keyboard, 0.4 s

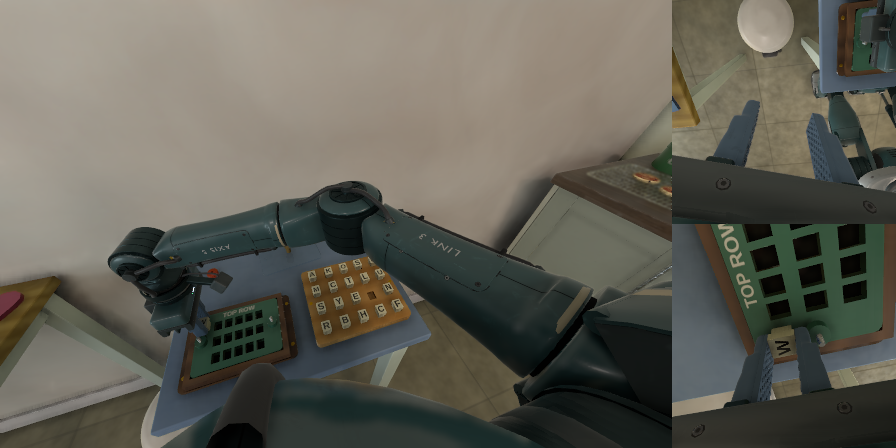R -275 451 213, 0 100 -1, 29 -1 -96, 21. L -412 215 117, -1 100 0, 100 1 -3, 44. Base. Camera 500, 0 65 76, 100 0 0

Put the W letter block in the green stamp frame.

R> f6 x5
